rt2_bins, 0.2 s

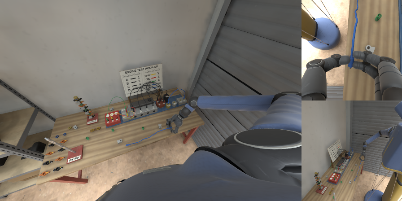R 473 -340 123, 2 40 -92, 100 1 3, 4, tips 0 -15 158, 15 11 160, -15 13 160. Base. Camera 128 -36 1011, 62 -21 -75, -33 -94 0

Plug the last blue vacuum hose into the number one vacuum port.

0 121 91 141 148 121 110 255 128 128 128 128 128 128 128 128 128 128 128 128
